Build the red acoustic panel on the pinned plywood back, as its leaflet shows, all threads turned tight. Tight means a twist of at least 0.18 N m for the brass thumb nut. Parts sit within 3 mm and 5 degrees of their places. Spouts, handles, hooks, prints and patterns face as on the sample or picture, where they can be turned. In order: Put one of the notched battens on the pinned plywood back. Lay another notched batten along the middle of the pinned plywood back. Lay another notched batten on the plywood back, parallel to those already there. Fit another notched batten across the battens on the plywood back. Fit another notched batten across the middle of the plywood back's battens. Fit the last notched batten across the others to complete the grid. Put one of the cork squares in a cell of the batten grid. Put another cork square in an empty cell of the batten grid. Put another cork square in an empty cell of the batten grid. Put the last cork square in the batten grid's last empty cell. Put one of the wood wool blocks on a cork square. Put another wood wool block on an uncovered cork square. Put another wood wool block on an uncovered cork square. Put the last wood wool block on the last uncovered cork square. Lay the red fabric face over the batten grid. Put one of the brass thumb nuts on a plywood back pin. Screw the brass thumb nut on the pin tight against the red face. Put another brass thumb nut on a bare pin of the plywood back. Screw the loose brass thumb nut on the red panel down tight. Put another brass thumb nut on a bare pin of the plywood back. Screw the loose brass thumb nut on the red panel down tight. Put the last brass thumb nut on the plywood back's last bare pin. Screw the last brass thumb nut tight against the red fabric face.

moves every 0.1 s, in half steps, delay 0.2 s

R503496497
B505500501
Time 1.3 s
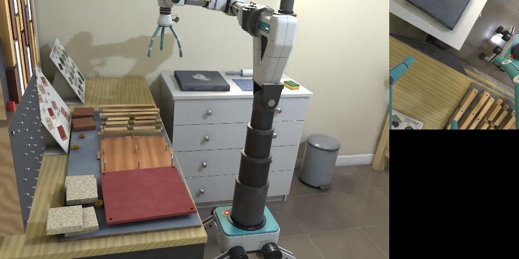C525 R467625748500600500522500403175t500404700i583548700m417548700e555560775

B518500503
B534500506
B543500508
B542500508
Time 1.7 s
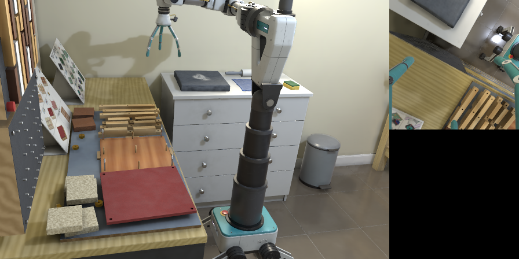C525 R461625746499600500523500403175t500404700i583548700m417548700e547560773

R502498499 B531500506
hold
hold
hold
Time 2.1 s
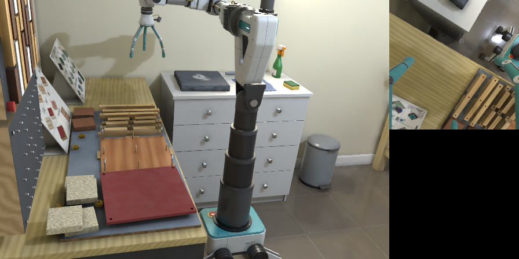C525 R444626741501600500525500403175t500404700i583548700m417548700e532560770

hold
hold
hold
hold
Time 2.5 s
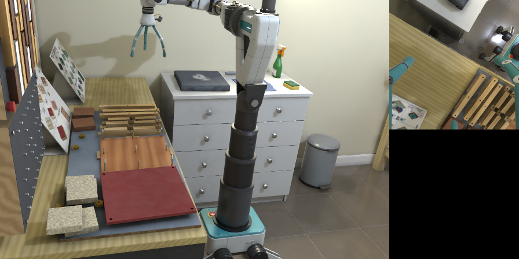C525 R445625741500600500525500403175t500404700i583548700m417548700e533560770

hold
hold
hold
hold
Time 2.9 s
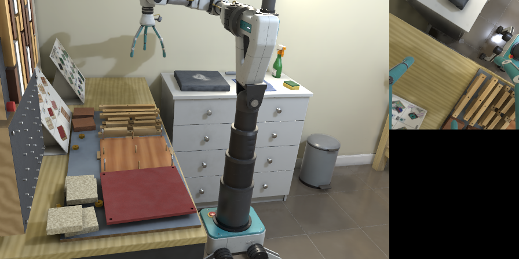C525 R445625741500600500525500403175t500404700i583548700m417548700e533560770

R499498493498502501500
R496500485497504503500
R487504475497506505500
R481508461495508507500
R473510449494512508500
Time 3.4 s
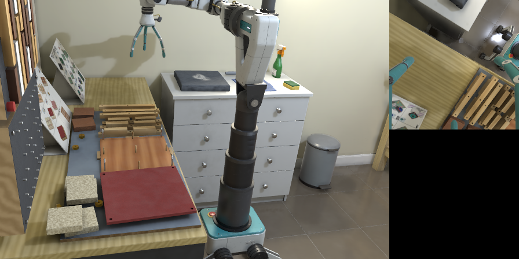C525 R445625740499600499524499403175t500404700i583548700m417548700e532560770

R467512436489516509500
R461516423486520512500
R456518409482522513500
R453518394480524514500
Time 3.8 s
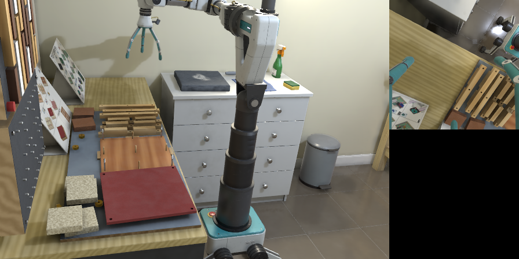C525 R440627732495600495517496402175t500404700i583548700m417548700e528561769

R450516380476528515500
R449516368470530514500
R449514355466532513500
R449510339461534512500
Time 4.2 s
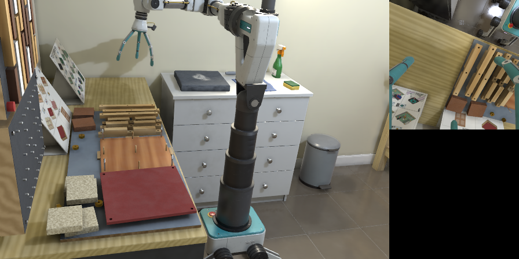C525 R431631716487598486505487401175t500404700i583548700m417548700e522562767

R449502326455536512500
R447494312451536513500
R445478303446534516500
R437458303443528522500
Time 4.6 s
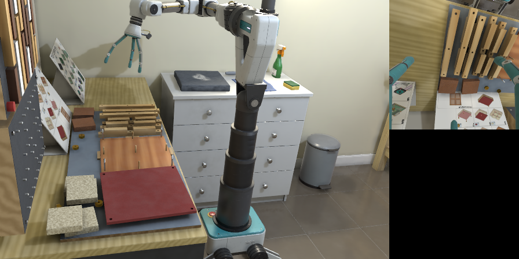C525 R422632691477593470488467406175t500404700i583548700m417548700e513564764

R428428310443516535500e447502474
R423402333450504549500e457496476
R424378363462490563500e465490480
R435364390475480573500
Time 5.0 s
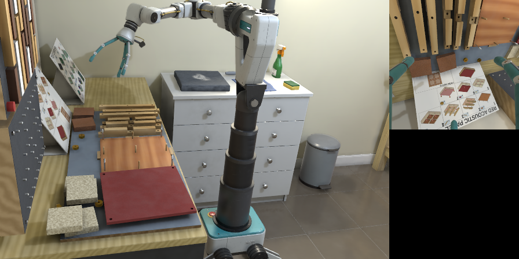C525 R410625660461577450482440422175t500404700i583548700m417548700e504566759

R451356410486472580500
R470354418494468583500
R493356420499464587500e495506497
R519362416502460587500e495502497
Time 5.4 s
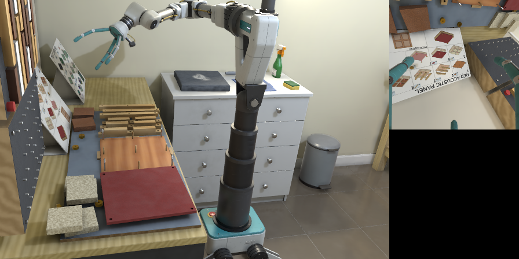C525 R397603642442551437514430430175t500404700i583548700m417548700e500566756

R546372409504454586500e493500495
R573384400505450581500e488502492
R599398391505444574500e484504487
R622414385504438564500
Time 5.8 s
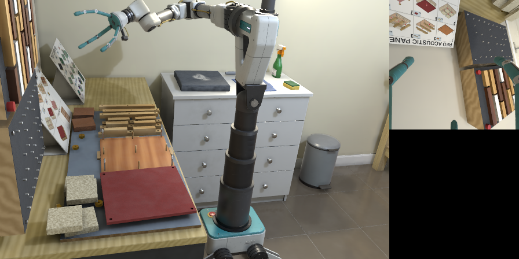C525 R399580628439525424557447437175t500404700i583548700m417548700e498566755

R647432380501430548500e471504478
R668454380502422527500e462506470
R676482389509420505500e451502460
R669510409520424483500e446498454
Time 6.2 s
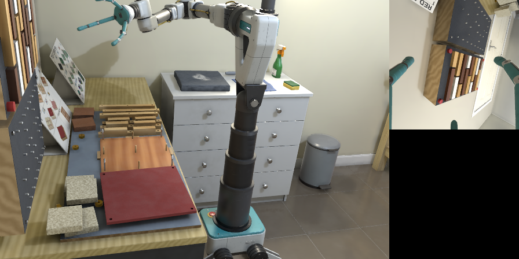C525 R419566609461509408587472460175t500404700i583548700m417548700e493565752

R651534431532434470500e447494453
R628552453543446461500e449488451
R605564472553458458500e451482450
R583572490561470457500e456480451
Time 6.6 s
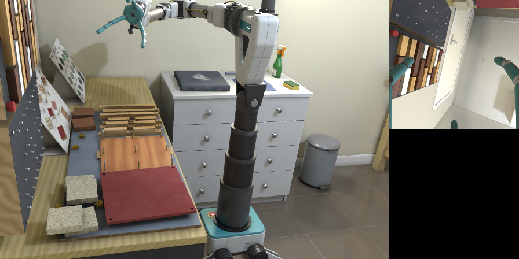C525 R447568595500519402594468493175t500404700i583548700m417548700e485564744

R564580504568482459500e456482451
R544582518571492464500e460482452
R526580528575502468500e462478451
R508576538578512474500e465474451
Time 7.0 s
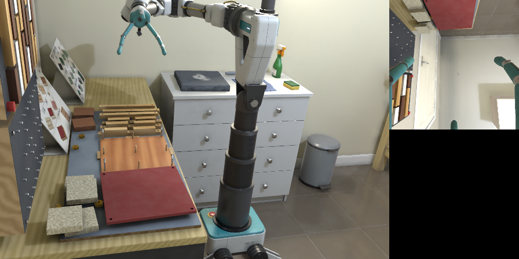C525 R461581594522545414586449495175t500404700i583548700m417548700e477561737

R493570545579522479500e467476454
R480562551575530484500e471478456
R471554553573536488500e473476455
R462544555569540495500e477476460
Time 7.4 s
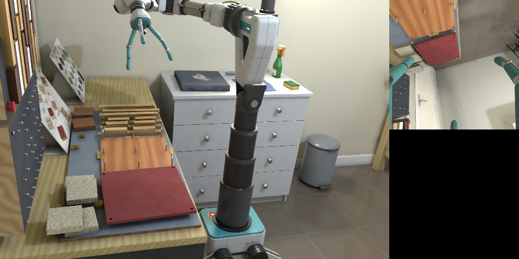C525 R462595601527572436576444469175t500404700i583548700m417548700e472557729

R458534553564542499500e478474458
R456524553559544502500e482478466
R457516552554546505500e483480464
R457508549549546509500e485482466
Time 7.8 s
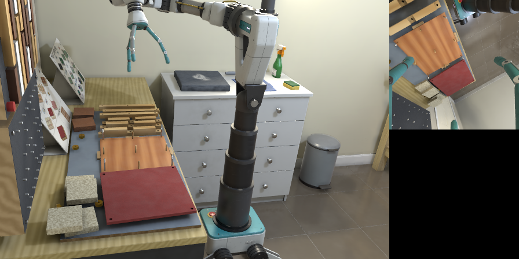C525 R456603611519590460564458436175t500404700i583548700m417548700e468554722

R460502546545544510500e488482473
R462498542539540509500e489484475
R465494537532536510500e491490476
R472492532529532510500e493488482
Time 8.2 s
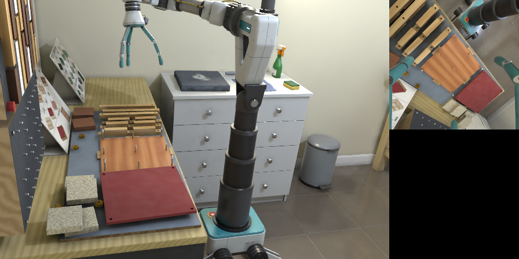C525 R448606621509598481547479414175t500404700i583548700m417548700e466551717

R476490525523528509500e493492482
R483490520518524509500e497492490
R487492516514518507500e497496490
R492494509509512505500
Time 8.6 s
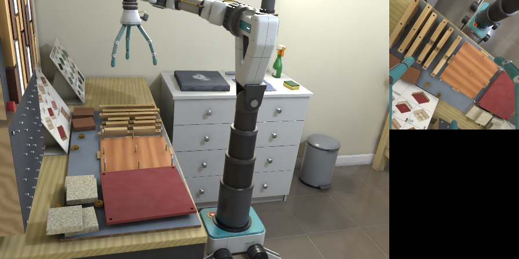C525 R443605627503600495532494405175t500404700i583548700m417548700e464549714

hold
R500496500
hold
R503498500
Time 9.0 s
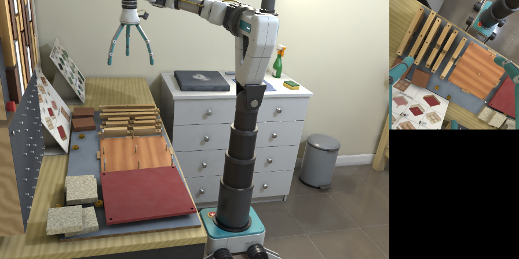C525 R441605629500600500525499403175t500404700i583548700m417548700e464548713

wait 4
R503496497
R506496498
hold
R507496496
R505496496
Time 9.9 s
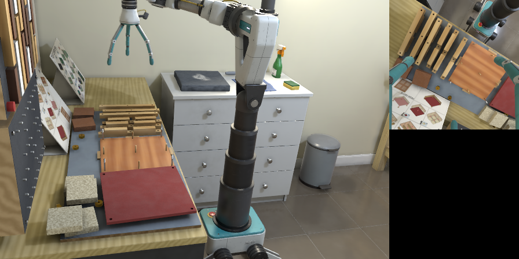C525 R441604629500600500525500403175t500404700i583548700m417548700e464548713

hold
hold
hold
R503500497
R504508499e500520503
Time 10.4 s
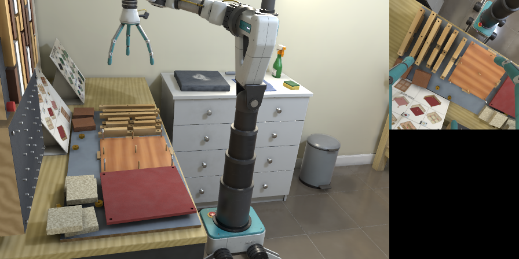C525 R441604629500600500525500403175t500404700i583548700m417548700e464548713

R503520497e498538504
R503534500e500554503
R502548499e497566503
R502560499e497576503
R503570497e495586504
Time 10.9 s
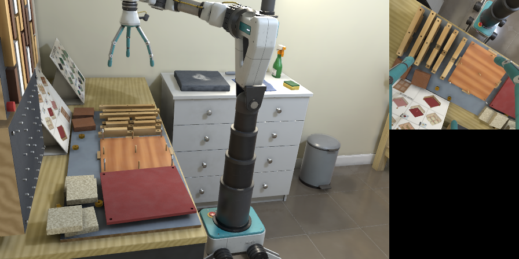C525 R441608629500600500525500403175t500404700i583548700m417548700e463555713

R503568497e497580503
R503568497e495578504
R502564499e494576502
R503562497e494576502
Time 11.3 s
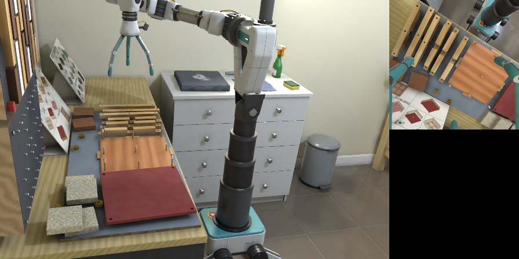C525 R441618629500600500525500403175t500404700i583548700m417548700e462567712

R503560497e493574504
R503560497e493576504
R502562499e491576502
R502562499e491578502
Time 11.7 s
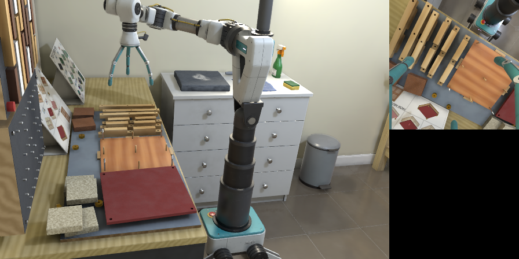C525 R441628629500600500525500403175t500404700i583548700m417548700e461578712

R502558499e491572502
R504554499e491568502
R504550499502500499500e490564501
R503552497e490566503
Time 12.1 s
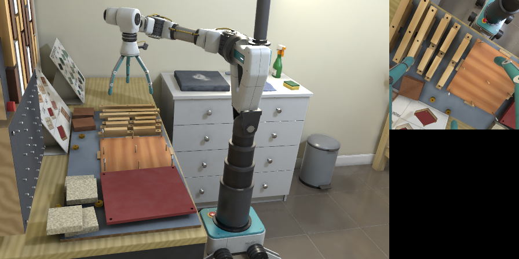C525 R441638629500600500525500403175t500404700i583548700m417548700e460589712

R502552499e488566502
R502556499e487570503
R502556499e487574503
R502552499e487572503
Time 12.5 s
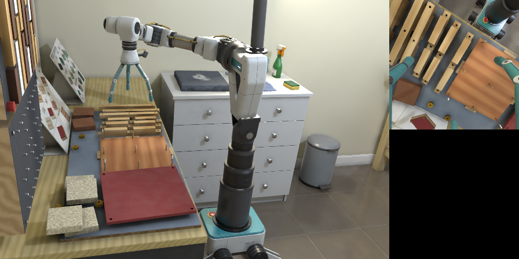C525 R441646629501600500525500403175t500404700i583548700m417548700e458599712

R503548497e487568503
R504546499e487566503
R504542499e487564503
R504534499e486560502
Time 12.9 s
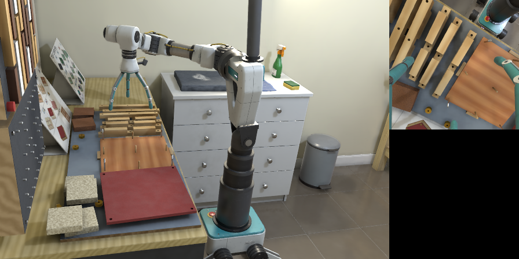C525 R441655629501600500525500403175t500404700i583548700m417548700e456609712

R504522499498500501500e487550500
R504508499
hold
hold
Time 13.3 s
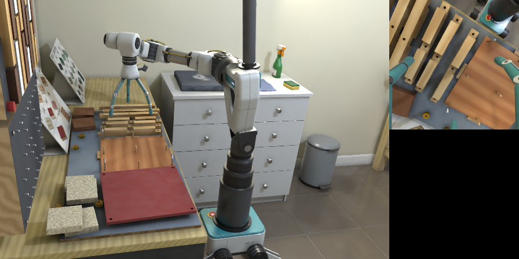C525 R441660629501600500525500403175t500404700i583548700m417548700e453617711

hold
hold
R503516497t500502500i499499500m501499500e504498507
R503530497t500507500i494497500m506497500e507492515
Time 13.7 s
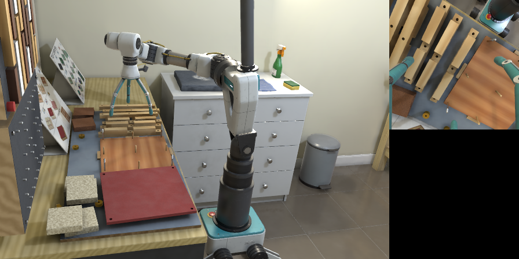C525 R441660629500600499525499403175t500404700i583548700m417548700e453618712

R503544497503502500500t500512500i490494500m510494500e507488515
R503552497t500511500i490494500m510494500e508486516
R503554497t500511500i491495500m509495500
R503556497t500511500i490495500m510495500
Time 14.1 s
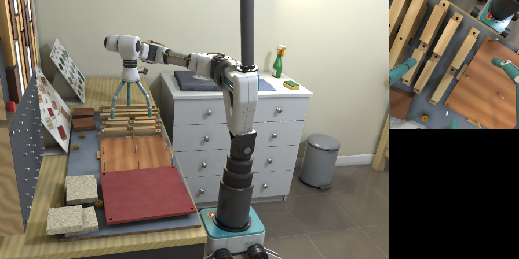C525 R441665629500600500525500403159t500414700i574543700m426543700e454616713

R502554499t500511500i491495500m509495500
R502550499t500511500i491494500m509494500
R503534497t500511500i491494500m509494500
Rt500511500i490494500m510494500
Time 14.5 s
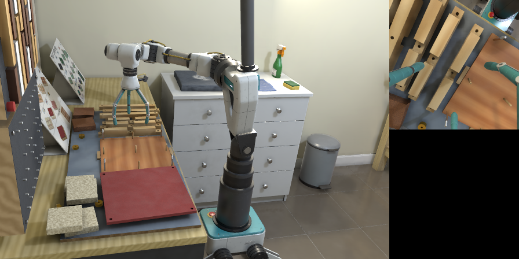C525 R441673629500600501524501403131t500429700i562536700m438536700e454618714

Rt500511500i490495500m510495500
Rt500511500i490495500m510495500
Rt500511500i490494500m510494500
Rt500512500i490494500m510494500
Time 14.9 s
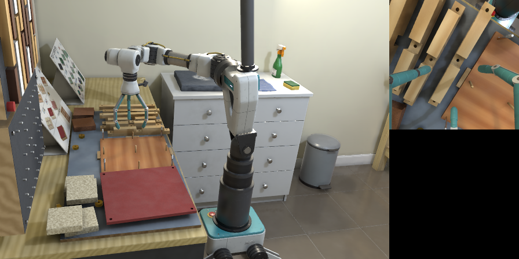C525 R441677629500600501524501403101t500444700i550529700m450529700e455619714

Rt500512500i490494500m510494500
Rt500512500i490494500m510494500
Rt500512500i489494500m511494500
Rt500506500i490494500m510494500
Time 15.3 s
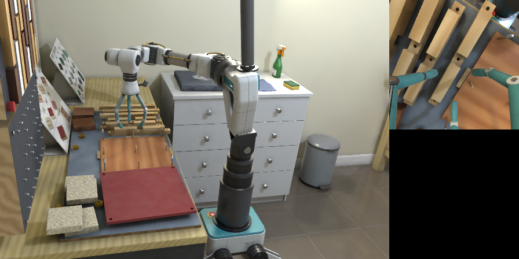C525 R441677629500600501524501403071t500460700i537521700m463521700e455619714

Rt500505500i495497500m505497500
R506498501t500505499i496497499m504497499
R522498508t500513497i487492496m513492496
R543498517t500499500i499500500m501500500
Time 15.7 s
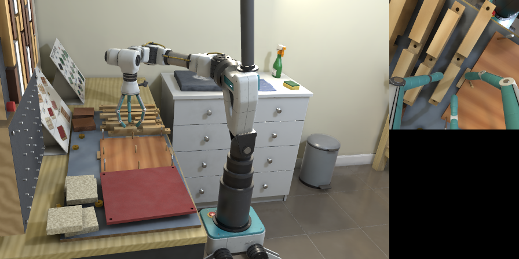C525 R441677629500600501524501403048t500470700i527515700m473515700e455619714

R558500522500498500500t500495501
R562500524
R547500518
R529498510
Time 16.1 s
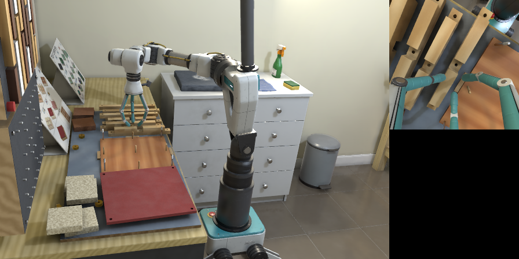C525 R447677631500600501525500403044t500471699i524514699m476514699e456619718

hold
hold
hold
hold
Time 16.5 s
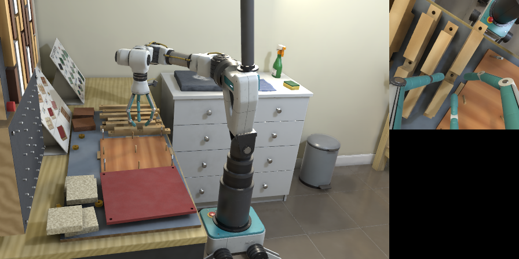C525 R452677633500600501525500403046t500470699i525515700m475515700e457620719

R503510497
R503522497
R503532497
R502536499
R502536499
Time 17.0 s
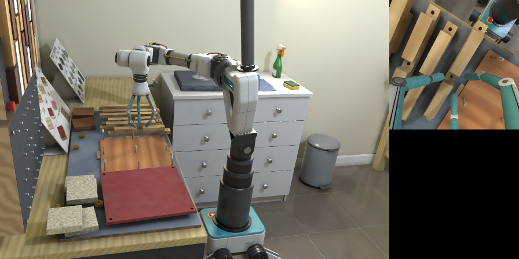C525 R452680633500600501525501403046t500470699i525515700m475515700e457621719

R504536499
R503534497
R505532496
hold
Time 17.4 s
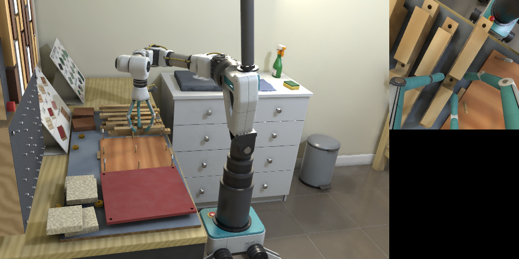C525 R452686633500600501525501403046t500470699i525515700m475515700e458624720

hold
R503502497
Rt500503500i498498500m502498500
Rt500505500i496497500m504497500
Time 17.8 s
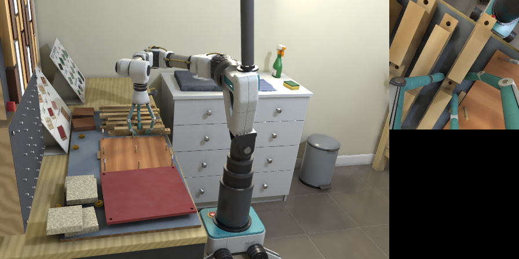C525 R452688633500600501525500403046t500470699i525515700m475515700e458625720

Rt500505500i496497500m504497500
R502498499t500505500i496498500m504498500
Rt500499500i495498500m505498500
Ri495497500m501500500
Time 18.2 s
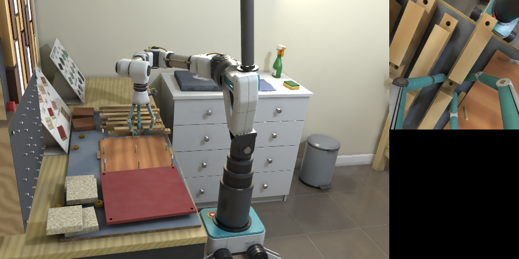C525 R452688633500600501525500403036t500475700i521512700m479512700e458625720

Ri496497500m499500500
Rt500506499i496497499m504497499
Rt500511497i491494496m512493496
Rt500516495i485490493m518489493
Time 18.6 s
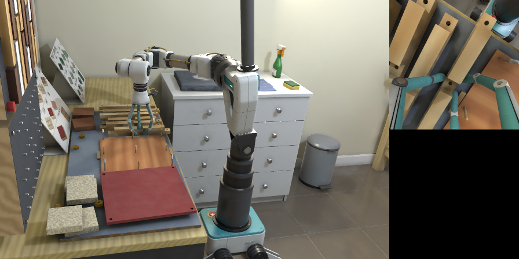C525 R452688633500600501525500403032t500474700i516510700m481511700e458625720

Ri486489494m513490495
Rt500516496i491489496m506490497
Rt500515496i497489498m502490499
Ri498488498m501489498
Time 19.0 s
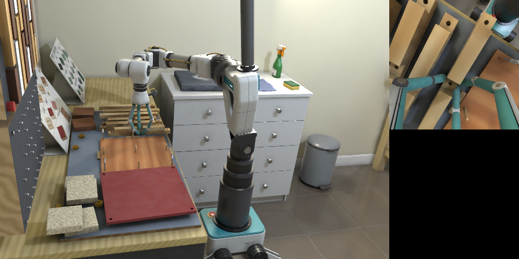C525 R452689633500600501525500403020t500476699i507509696m492510696e458625720

hold
Rt500516496i499487498m501488498
hold
R503494497
R503476497i500487497m499489498e501484504
R503450497
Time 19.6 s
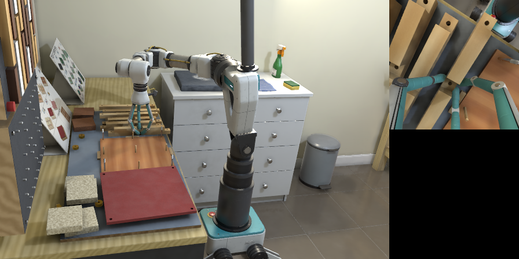C525 R452689633500600501525500403020t500475699i508508697m491508697e458625720

R499418496i492492496m508492496
R498396491500498500500
R492402478501486502500
R486422465501472502500i494490497m506490497
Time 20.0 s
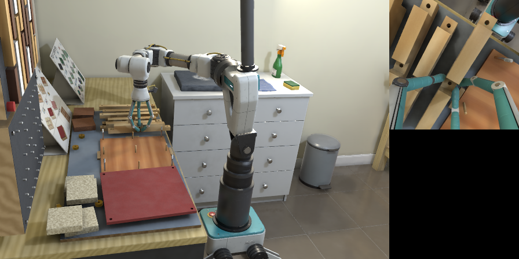C525 R452681632500600500525500403019t500475699i507509697m492509697e457620719

R478450445501454502500
R469470432501440502500
R466486422503432503500i496489497m505490497
R462492417501428504500
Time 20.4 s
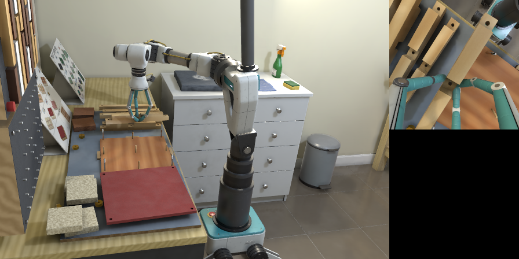C525 R449670627500600501540501408018t500475699i506509697m493509696e453616711

R462496414501428504500
R459496414501428504500
R459498414501426504500m504489497
R459498414501426504500
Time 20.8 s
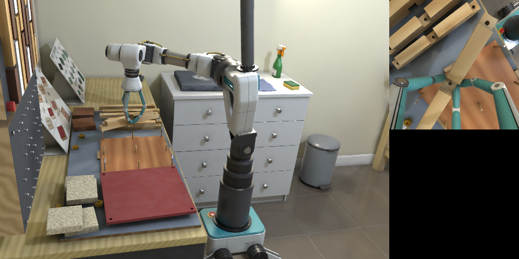C525 R443669615498600501571502429018t500475699i506509697m494509696e449615698

R461498413501426504500
R461496413501426504500i497488497
R461496413501426504500
R461496416501426504500
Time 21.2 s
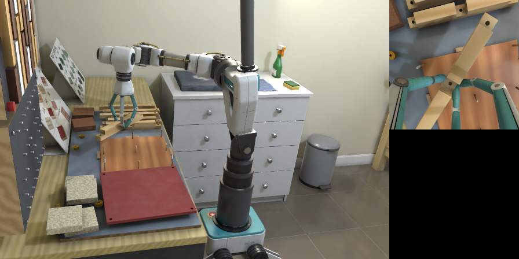C525 R436669602496600501592504462018t500475699i506509697m493509696e446614685

R462498420501428504500i494492497m506492497
R466500425501430504500
R470506433501442504500
R476508447501456504500
